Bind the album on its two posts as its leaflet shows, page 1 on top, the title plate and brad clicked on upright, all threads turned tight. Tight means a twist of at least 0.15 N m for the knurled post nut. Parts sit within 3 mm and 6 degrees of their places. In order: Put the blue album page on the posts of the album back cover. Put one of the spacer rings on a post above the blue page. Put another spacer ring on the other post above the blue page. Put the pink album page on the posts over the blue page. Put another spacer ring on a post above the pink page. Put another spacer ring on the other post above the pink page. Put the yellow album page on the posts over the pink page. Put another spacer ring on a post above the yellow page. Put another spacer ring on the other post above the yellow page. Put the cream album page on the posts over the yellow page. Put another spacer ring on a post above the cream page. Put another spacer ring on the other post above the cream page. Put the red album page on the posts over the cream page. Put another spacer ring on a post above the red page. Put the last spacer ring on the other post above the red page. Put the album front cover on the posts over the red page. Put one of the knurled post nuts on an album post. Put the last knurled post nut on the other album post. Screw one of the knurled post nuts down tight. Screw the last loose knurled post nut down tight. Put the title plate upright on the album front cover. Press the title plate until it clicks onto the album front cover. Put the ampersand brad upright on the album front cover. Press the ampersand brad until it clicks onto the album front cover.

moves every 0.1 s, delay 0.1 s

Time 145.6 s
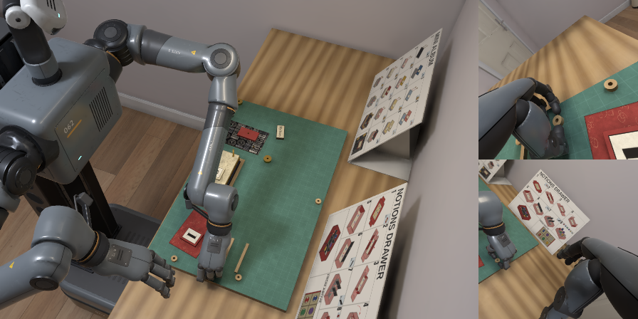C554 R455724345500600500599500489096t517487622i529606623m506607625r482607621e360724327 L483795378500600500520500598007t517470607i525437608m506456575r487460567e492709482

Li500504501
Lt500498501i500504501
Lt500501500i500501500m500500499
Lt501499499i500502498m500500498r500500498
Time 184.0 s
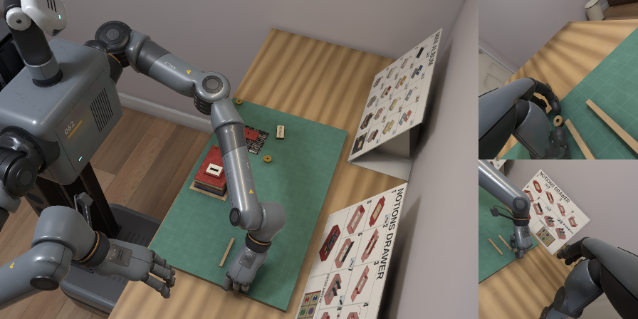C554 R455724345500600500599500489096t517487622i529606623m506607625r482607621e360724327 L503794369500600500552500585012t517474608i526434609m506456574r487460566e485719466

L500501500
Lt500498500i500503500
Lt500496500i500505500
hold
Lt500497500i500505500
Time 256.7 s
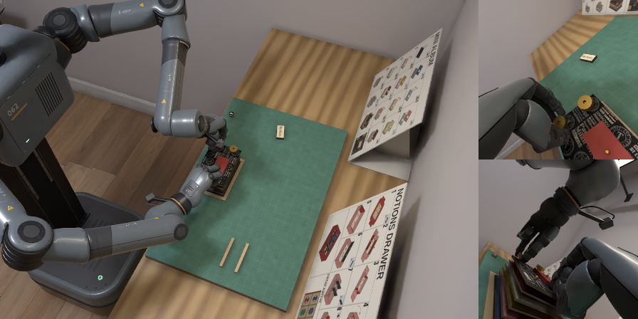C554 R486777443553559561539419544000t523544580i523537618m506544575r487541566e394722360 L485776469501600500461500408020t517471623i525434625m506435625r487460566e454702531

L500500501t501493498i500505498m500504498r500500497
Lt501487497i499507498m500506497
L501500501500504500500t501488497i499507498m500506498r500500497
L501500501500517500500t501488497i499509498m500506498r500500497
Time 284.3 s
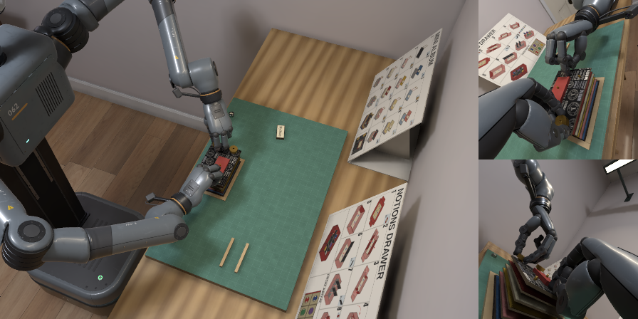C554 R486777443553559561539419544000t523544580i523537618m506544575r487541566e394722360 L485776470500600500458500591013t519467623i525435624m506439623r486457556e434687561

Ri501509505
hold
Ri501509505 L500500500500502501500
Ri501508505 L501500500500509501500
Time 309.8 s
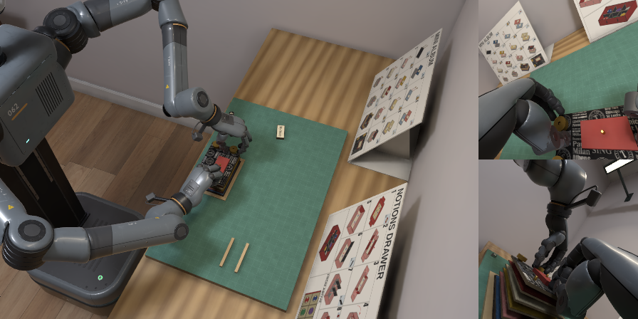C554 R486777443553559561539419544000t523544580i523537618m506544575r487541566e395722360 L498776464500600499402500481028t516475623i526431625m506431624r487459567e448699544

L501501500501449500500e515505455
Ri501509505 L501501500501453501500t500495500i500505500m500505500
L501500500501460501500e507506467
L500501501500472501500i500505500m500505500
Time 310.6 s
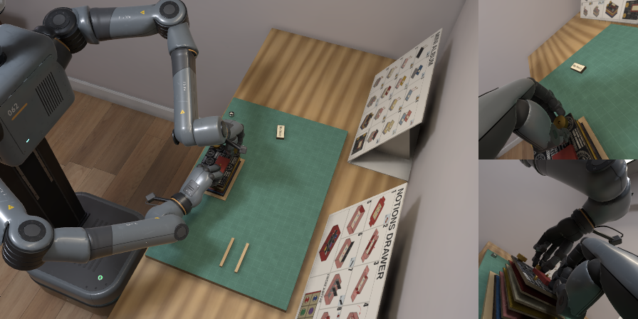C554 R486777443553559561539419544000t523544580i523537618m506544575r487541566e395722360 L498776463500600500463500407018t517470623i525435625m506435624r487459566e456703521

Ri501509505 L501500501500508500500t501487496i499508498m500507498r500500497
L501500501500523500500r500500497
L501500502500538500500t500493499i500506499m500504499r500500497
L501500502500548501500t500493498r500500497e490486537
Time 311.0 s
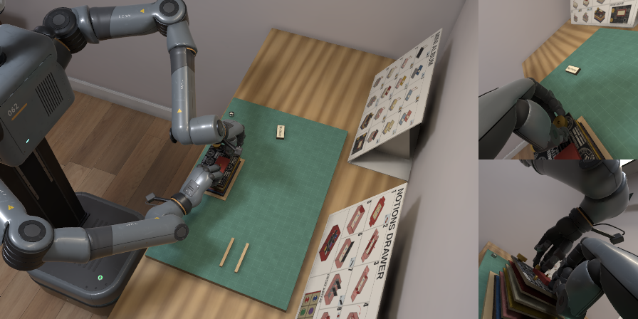C554 R486777443553559561539419544000t523544580i523537619m506544575r487541566e395722360 L498776463500600501448501415016t517469623i525436625m506436624r487459562e455702524

Ri501509504 L501500502500553501500t501491497
Ri501510505 L500500502499554500500t501490497r500499497
L500501502499554500500t501489497i500506498m500505498e480490541
L501501502500554501500r500499498
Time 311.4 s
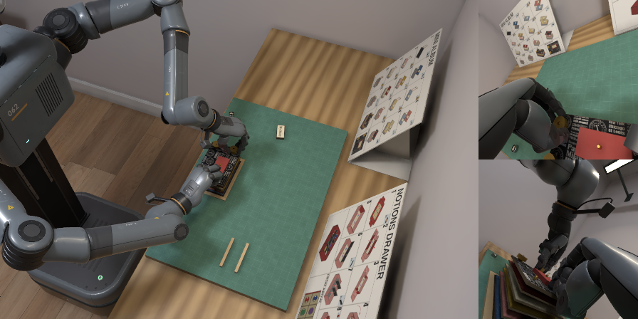C554 R486777443553559561539419544000t523544580i523537618m506544575r487541566e395722360 L498776464500600501403500475017t517470623i525436625m506436624r487459559e449698541

Ri501511505 L501501503500554501500r500499499
L501501503499553501500t501489497r500499499
L501501503499547501500t501487497i499507498m500506498e491483507
L502500502499534501500
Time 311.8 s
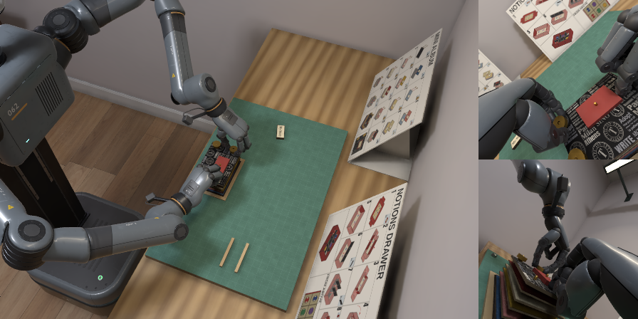C554 R486777443553559561539419544000t523544581i523537618m506544575r487541566e395722360 L497776464500600502411499546017t517469623i525436625m506436624r487458557e441694554

L502500502499526501500m500507498
L502500502499524500500t501489497m500506498
L503500502500523500500t500491498i500505499m500504499
L503500502501524500500t500493498i500504499
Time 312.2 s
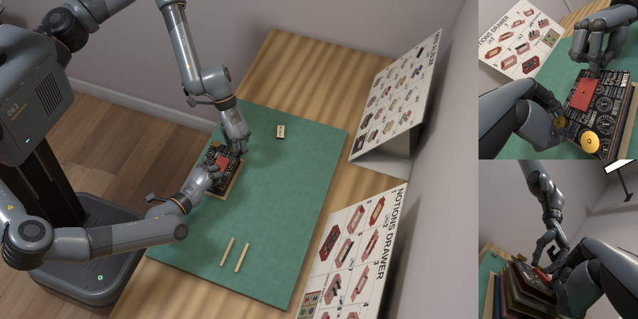C554 R486777443553559561539419544000t523544580i523537618m506544575r487541566e395722360 L497776464500600500449500586016t517469623i525437625m506436624r486457557e441687552

L503501502500525500500t500494498m500503499
L502501502500526501500t500495499i500503499m500502499
L502501502500526501500t499495499m500501500r500500501e508515493
Ri501510505 L502501502501533501500t499494498m500502499r500501502
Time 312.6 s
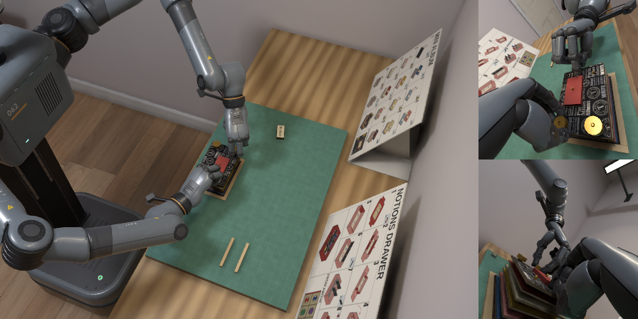C554 R486777443553559561539419544000t523544580i523538619m506544575r487541566e395722360 L497776464500600500484500599017t517470623i525436625m506436624r486457557e443690550

L502501502501545500500t499493498i500504499
Ri501509505 L502502501500553501500m500503499e520524465
L502501501500555501500t500491498i500505499m500504499r500499499
L501501501501555501500t500489497i500506498m500505498
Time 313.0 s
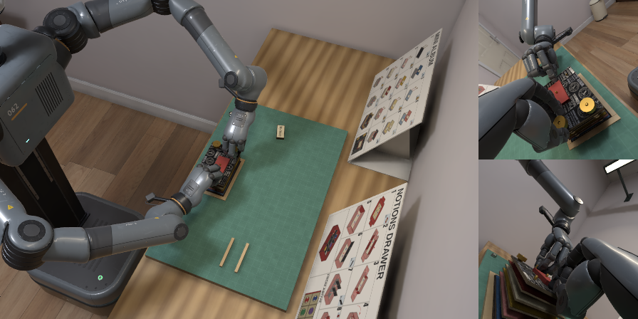C554 R486777443553559561539419544000t523544580i523537619m506544575r487541566e395722360 L498776464501600500546500589018t516470623i525436625m506436624r487458558e450699540

L501502501502555501500e512514446
Ri501511505 L501501501502555501500t500490498m500504499r500500499
L501501501501555501500i500505499
Ri501512505 L501501500501555501500t501489497m500504499e501505460
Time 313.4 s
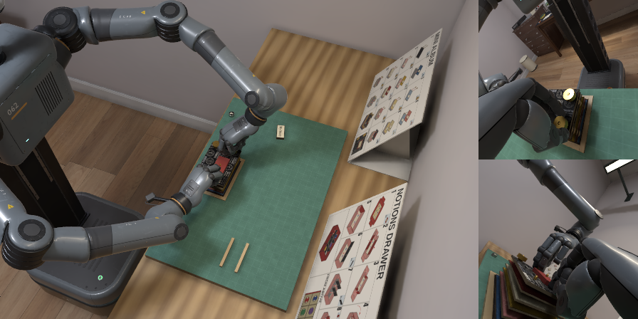C554 R486777443553559561539419545000t523543581i523537619m506544575r487541566e395721360 L498776464501600499596500526017t516470623i525437624m506436624r486457557e456706519

L500501500502555500500t501490497
Ri501513506 L500501500502550500500t500495499i500502499m500502499
L500501500501543500500t499500500i500500499m500499500e500494492
L500500501501529500500t499501500i500499500
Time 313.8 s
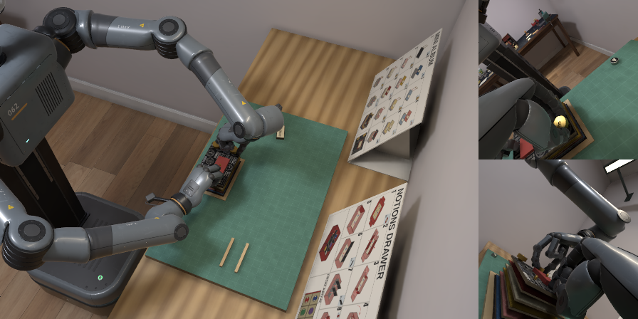C554 R486777443553559561539419544000t523544580i523537618m506544575r487541566e395722360 L499776464500600499586500449017t517470623i525436625m506437624r486457557e456707506

Lt499502500i500499500m500498500
L501501502501503500500t500502500i500499500m500497500
Ri501511505 Lt500503500i500497500m500496500
Lt500503500m500496500
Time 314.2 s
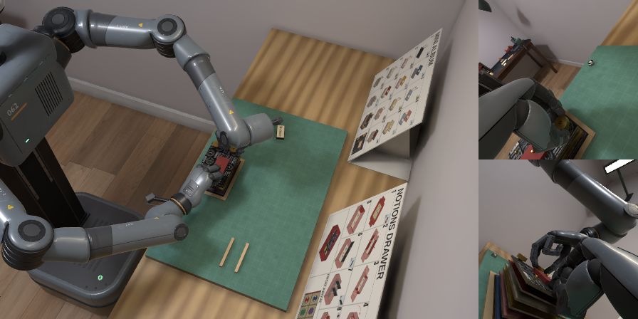C554 R486777443553559561539419544000t523544580i523538619m506544575r487541566e395722360 L498776464500600500570500428022t516472624i525434625m506435624r486457557e456705506

Lt500503500r500501502
L501501502500491500500r500501505
L502501502500477499500r500502506
L502501503500464499500t501500500r500501506
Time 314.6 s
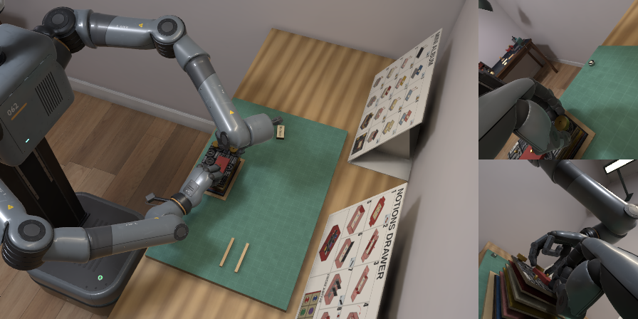C554 R486777443553559561539419544000t523544580i523538619m506544575r487541566e395722360 L498776464500600500573500432028t516476624i525431625m506431624r487458559e456706506

L501501503500456500500r500501505
Re501503502 L501501503499451500500e501499519
Ri501511505 L501501503499450500500r500500502
Ri501510505 L501500502499450500500i500499500
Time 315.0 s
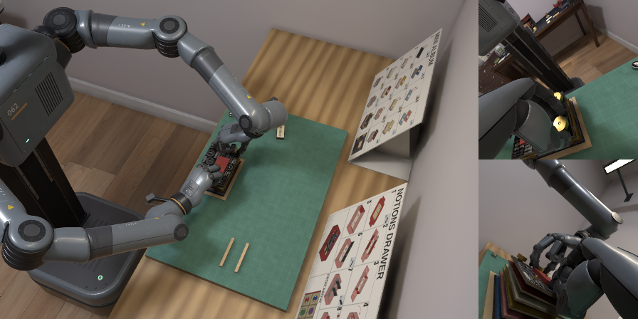C554 R486777443553559561539419544000t523544580i523538619m506544575r487541566e395722360 L498776464501600501599499489028t517476624i526431625m506431624r487460566e456707510

Re502504503 L501500502499450500500e495491545
L501500503499450500500
L500500502499450499500e487485549
L500501502499450499500
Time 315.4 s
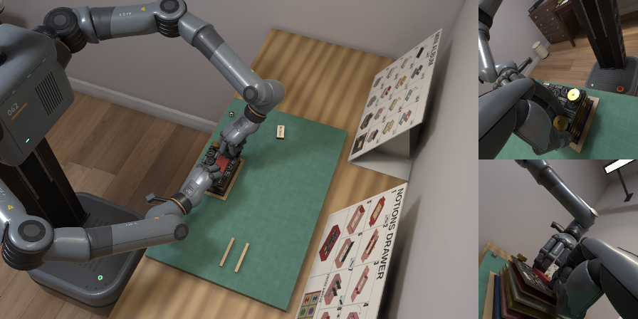C554 R486777443553559561539419544000t523544580i523538619m506544575r487541566e394722360 L498776464500600501579499561029t517476624i526430625m506431624r487460566e454704529

L500500502498450499500e482480541
L500500502498453499500
Ri501510505 L500500501499457499500
L500501501499461499500e486474514
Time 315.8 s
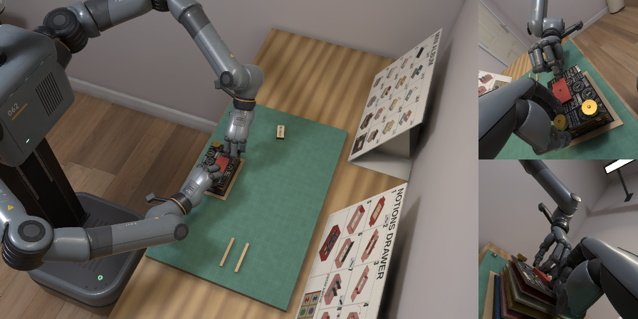C554 R486777443553559561539419544000t523544580i523537619m506544575r487541566e394722360 L498776465500600501516499599029t517476624i526430625m506431624r487460566e447695546

L500500500499469499500
L500500499499476499500
L500501500499478500500e496480496
L500500501499479500500e496489500
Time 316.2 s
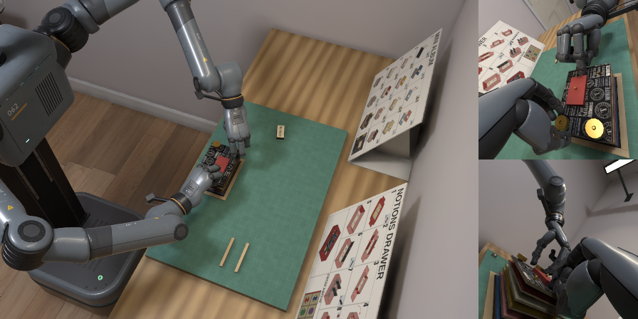C554 R486777443553559561539419544000t523544580i523537619m506544575r487541566e394722360 L498776464501600501467499594029t517476624i526430625m506431624r487460566e442686549

L499501501499478501500e495508512
L499502501499473501500e496524518
L501501501500469499500e498528515
L502500501500466499500
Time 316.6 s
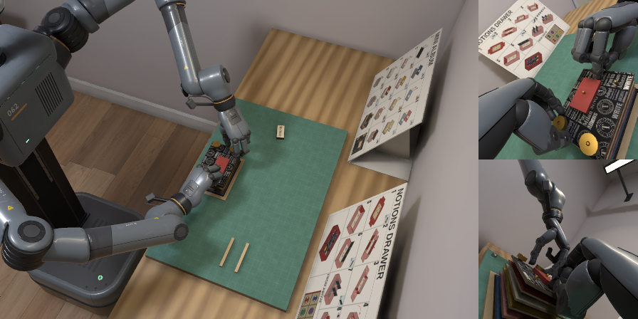C554 R486777443553559561539419544000t523544580i523537619m506544575r487541566e394722360 L497776464499600501436499577029t517476624i526430625m506431624r487460566e441688553

L502500500499459499500
L502500499499453499500
Ri501511505 L502501500499450499500
L501501500500449500500e520507467
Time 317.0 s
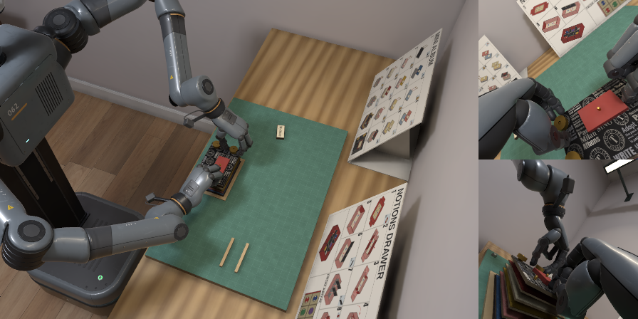C554 R486777443553559561539419545000t523544580i523537619m506544575r487541566e394722360 L497776464500600500403500525029t517476624i526430625m506431624r487460566e444695551

L501501500500449500500
L502500499500450500500e518507458
L501501500500450501500e515504457
Ri501510505 L501501500501452501500t500496500i500504500m500504500e512504457
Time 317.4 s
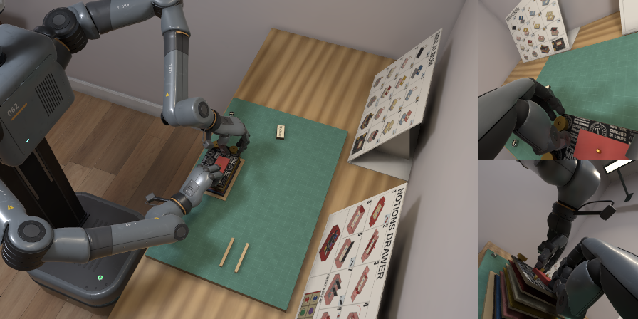C554 R486777443553559561539419544000t523544580i523538619m506544575r487541566e394722360 L498776464501600499413500450029t517476624i526430625m506431624r487460566e452699536

L501501501501458500500t500495500i500505500m500505500
L501501501500468500500t500495500i500505500m500505500
L500501501500483501500i500501500m500501500
L500500501500495501500t500493498i500503499m500503499r500500498
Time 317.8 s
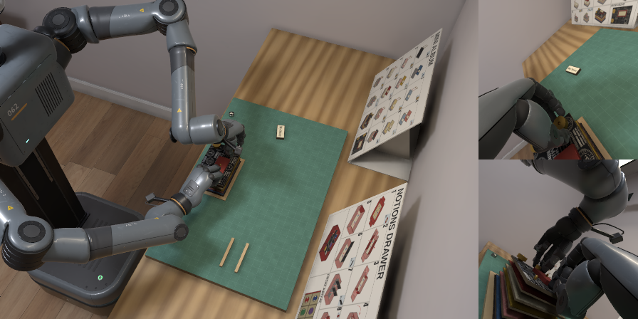C554 R486777443553559561539419544000t523544580i523538619m506544575r487541566e394722360 L498776464501600500458500409020t517471624i525435625m506435625r487460566e455702522

Lt501488496i500506498m500506497r500500497
L501501501t501491497i500505498m500505498
Lt501491498i500506499m500505499r500500497
Lm500505499r500500497
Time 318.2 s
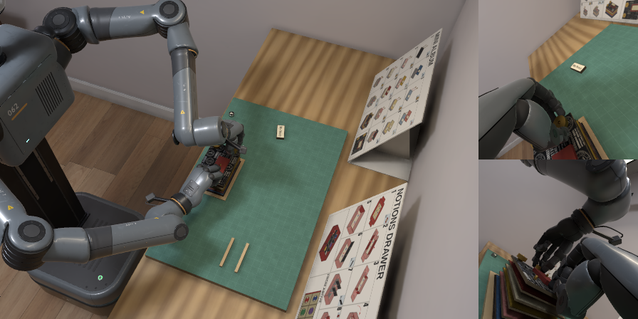C554 R486777443553559561539419544000t523544580i523537619m506544575r487541566e394722360 L498776463500600500463500407016t517468623i525436624m506436624r487460564e456702521

Ri501509505 L501500501500502500500
L501500501500515500500t500492498r500500497e498493510
L501500501500531500500t500494498i500504498m500504498
Ri501510504 L501500502500543501500t500495499i500503499m500503499r500499497
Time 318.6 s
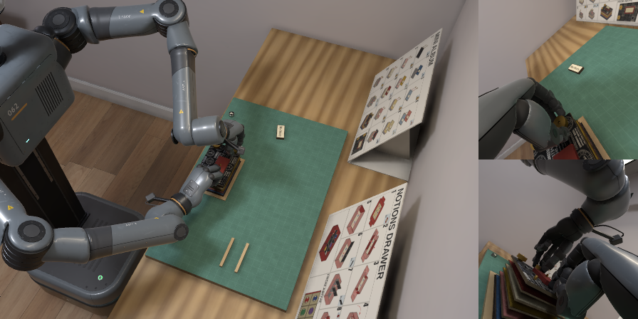C554 R486777443553559561539419544000t523543581i523537619m506544575r487541566e394722360 L498776463500600501454501411016t517469623i525436625m506436625r487460561e455701523

Ri501510504 L501501502500551501500t500496499e489489538
Ri501511505 L501501502499554500500t501493498
L500500502499554500500t501490497i500504499m500504498r500499499
L501501502500554501500e479492541
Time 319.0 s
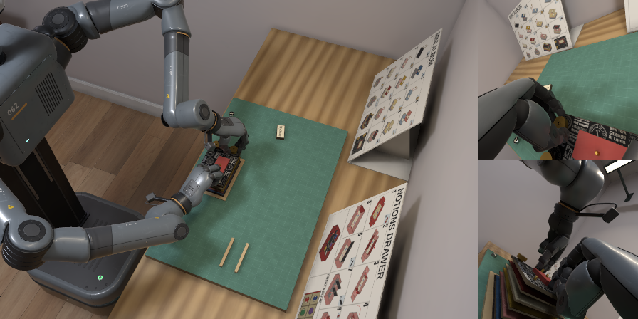C554 R486777443553559561539419545000t523544580i523537618m506544575r487541566e395722360 L498776464500600501406500465017t517470623i525436624m506436624r487459558e451697539

Ri501511505 L501501503500554501500i500505499m500505498r500499499
L501501503499553501500t501489497e481490527
L501501503499551501500t501488497i500506498m500506498e487485514
L502501502499540501500
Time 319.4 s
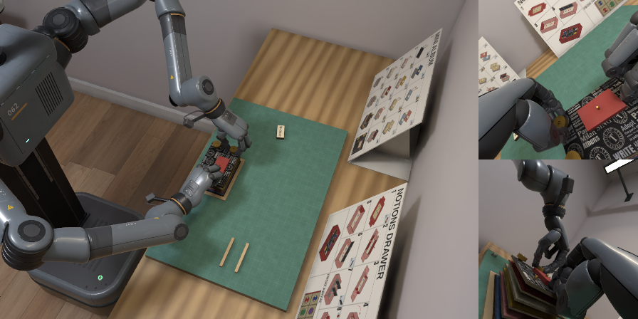C554 R486777443553559561539419545000t523544580i523537618m506544575r487541566e394722360 L497776464500600501411499545016t517469623i525436624m506436624r486457557e442693553

L502500502499529501500t501490497
L502500502499524500500t501490497i500505499e502485491
L502501502500523500500m500505498
L503500502500523500500
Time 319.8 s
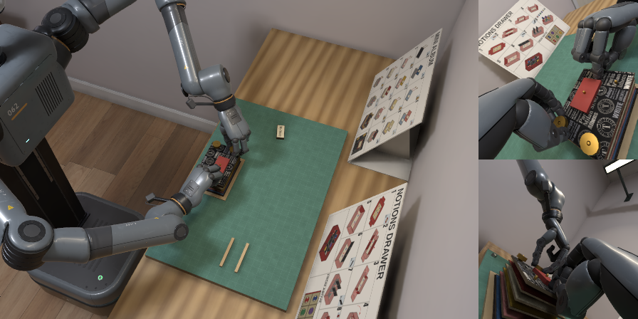C554 R486777443553559561539419544000t523544580i523537618m506544575r487541566e394722360 L497776464500600500444500583016t517469623i525436624m506436624r486457557e441687552

L503500502500524500500t500491498
Ri501510505 L502501502501525500500m500504499
L502501502501525501500
Ri501509505 L502501502500526501500t499492498i500504499
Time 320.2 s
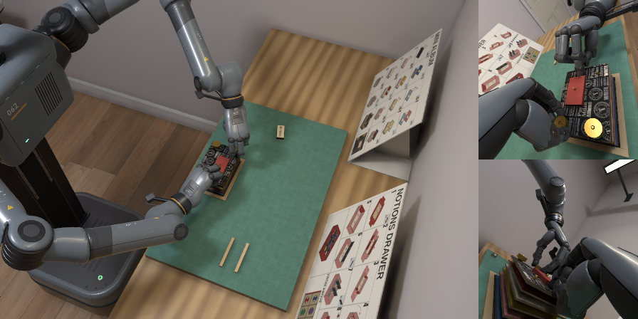C554 R486777443553559561539419544000t523544580i523538619m506544575r487541566e394722360 L498776464501600500477500597016t518469623i525436624m506436624r486457557e443688550

L502501502500537501500t499493498m500503499e513520484
L502501502501548501500t499494498i500503499
Ri501510504 L502502502501554501500t499496499m500502499r500500501
L502502502500555501500e519522455
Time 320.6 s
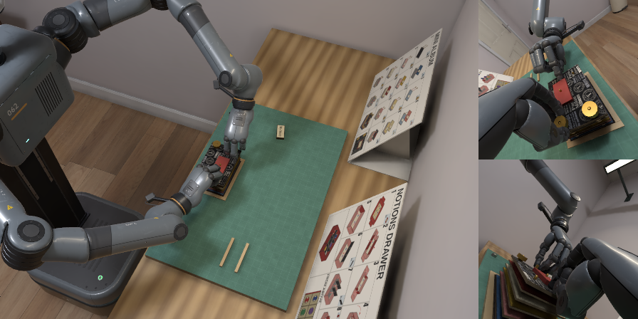C554 R486777443553559560539419545000t523543581i523538619m506544575r487541566e394722360 L498776464501600500532499595017t517469623i525436624m506436625r486457557e449697543

Ri501511505 L501501502501555501500t499494498m500503499
L501501501501555501500t500492498i500504499m500504499e512513445
L501502501501554501500t500491498
L501501501502555500500t500490497i500505499m500505498r500500499
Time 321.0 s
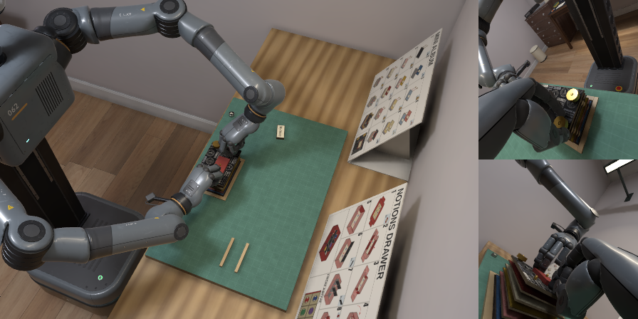C554 R486777443553559561539419544000t523544580i523538619m506544575r487541566e394722360 L498776464500600499592500540017t517470623i525436624m506436624r486457557e456705522

L500501501502555500500e500502461
L500501501502554500500t500492498i500504499m500503499
L501500501502549500500t500497500i500501500m500501500
L501500501501540500500t500501500i500499500m500499500r500500501
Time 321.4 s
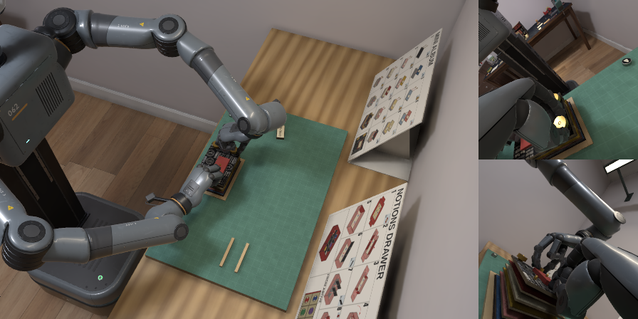C554 R486777443553559561539419544000t523544580i523537619m506544575r487541566e394722360 L498776464500600499592499460016t517470623i525436624m506437624r486457557e456706507

L500501501501523500500t500501500i500499500m500499500
L500501502501508500500t499502500i500498500m500498500
Lt499502500i500498500m500497500
Lt500503500i500496500m500496500
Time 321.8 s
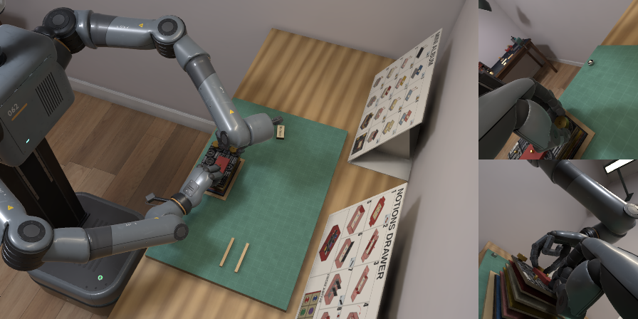C554 R486777443553559561539419544000t523544580i523538619m506544575r487541566e394722360 L498776464500600500570500429020t518472624i525434625m506435624r486457557e456706506

Li500498500
Lt500502500r500501502
L502501501500498500500r500501505
L502501502500486500500i500499500r500501505
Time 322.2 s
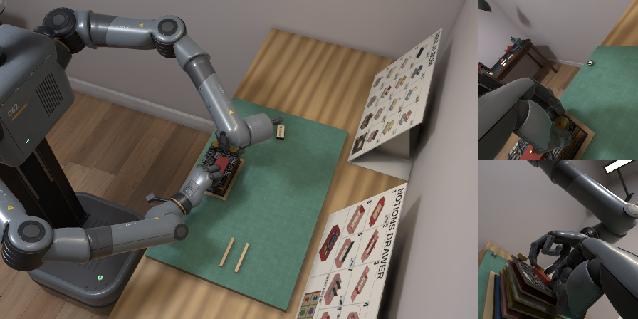C554 R486777443553559561539419544000t523544580i523538619m506544575r487541566e394722360 L498776464500600500570500429027t517474624i525431625m506431625r487458558e456706506

L501501502500471500500t500501500r500501505e500501500
L501501503500458500500r500501504
L501500503500450500500r500501503
L501501503500447500500e501498527
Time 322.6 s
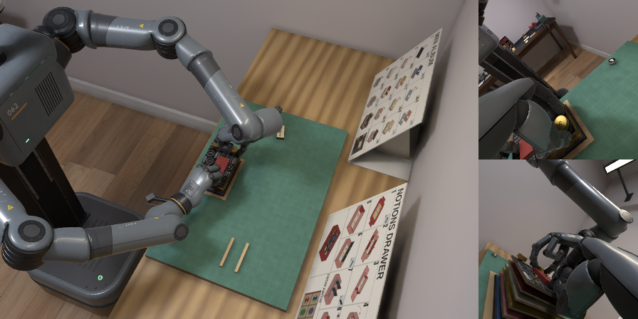C554 R486777443553559561539419544000t523544580i523538619m506544575r487541566e394722360 L498776464500600500592500462028t517475624i526431625m506431625r487459564e456707507

L501501503499446500500r500500501
L501501503499446499500e496491548
L501500503499446499500
L501500503499445500500e487485552
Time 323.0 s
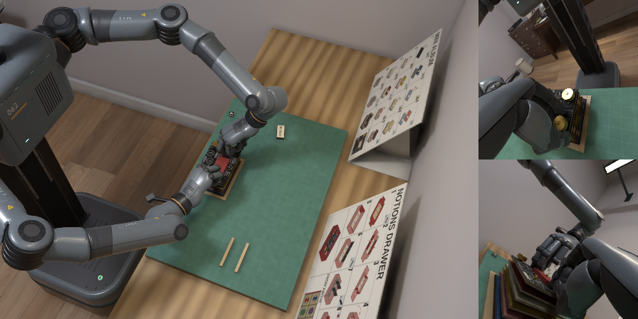C554 R486777443553559561539419544000t523544580i523538619m506544575r487541566e394722360 L498776464501600501591499541028t517475624i526431625m506431625r487460566e456705522

L500500502499446500500
L500500501499447499500e480477543
L500500502499449499500
L500500502498457499500
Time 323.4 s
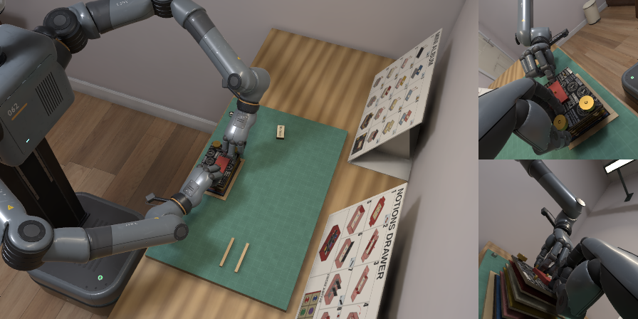C554 R486777443553559561539419545000t523544580i523538619m506544575r487541566e394722360 L498776464500600502531498595028t517475624i526431625m506431625r487460566e449697542

Ri501511505 L500500501498468499500e488479513
L500501500499473499500
L501501500499474499500
L500500501499476500500
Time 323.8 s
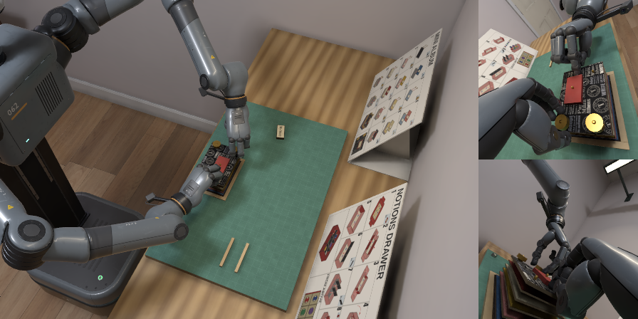C554 R486777443553559561539419545000t523544580i523537619m506544575r487541566e394722360 L498776465500600501476499597028t517475624i526431625m506431625r487460566e443688549

L499500501499477500500e495496505
L499501500500477500500e496512512
L499502501500478500500
L501501501499477500500e498520511
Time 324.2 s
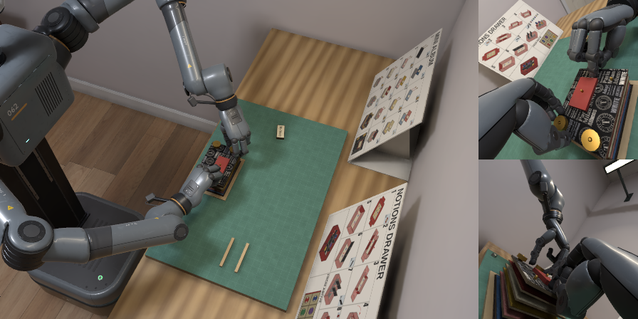C554 R486777443553559561539419544000t523544580i523538619m506544575r487541566e394722360 L497776464500600501444499583028t517475624i526431625m506431625r487460566e441686551

L502501501499466500500e500527510
Ri501510505 L502501501500453499500
L502500500500447499500
L502500499499446499500
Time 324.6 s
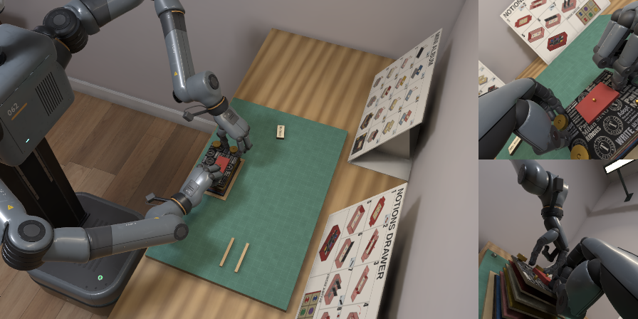C554 R486777443553559561539419544000t523544580i523537619m506544575r487541566e394722360 L497776464499600501410499543028t517475624i526431625m506431625r487460566e442696554

L502501499500445499500e522508462
L502501499500445500500
L501500500500446500500e518508456
L500500501501446500500t500498500i500502500m500502500e515505454
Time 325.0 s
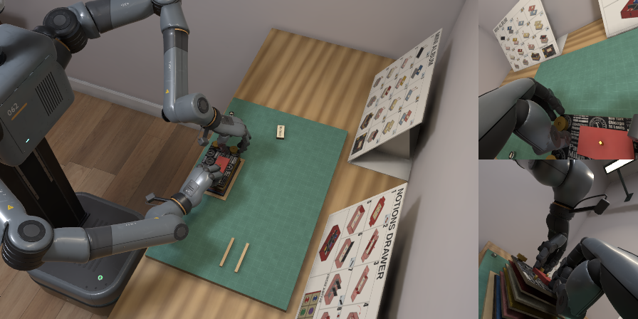C554 R486777443553559561539419544000t523544580i523538619m506544575r487541566e394722360 L498776464500600499407500463028t517475624i526431625m506431625r487460566e450700540

L501500500501452500500t500495500i500505500m500505500
L501500500501460501500
L500501501501475501500t500498500i500501500m500501500e503504481
Lt500495498i500502499m500502499r500500499
